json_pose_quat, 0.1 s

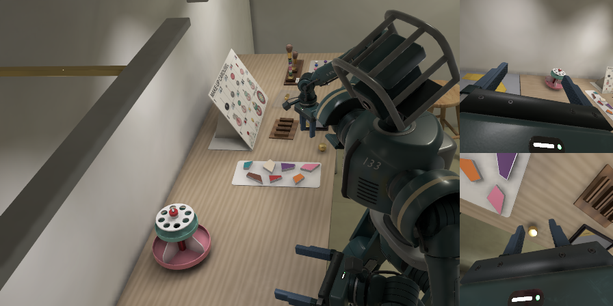R 16 -583 104, 3 1 -100, 21 -98 0, 50. L 410 262 394, 75 -66 -7, -66 -75 0, 110. Base. Camera 619 872 1171, -16 -79 -59, -95 28 -12
{"right": {"position": [0.016, -0.583, 0.104], "rotation": [0.001, -0.994, -0.105, -0.013], "gripper": 0.050}, "left": {"position": [0.410, 0.262, 0.394], "rotation": [0.242, 0.683, -0.261, 0.638], "gripper": 0.110}, "base": [0.000, 0.000, 0.000]}

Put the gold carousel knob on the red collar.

{"right": {"position": [-0.022, -0.573, 0.098], "rotation": [0.001, -0.994, -0.105, 0.001]}}
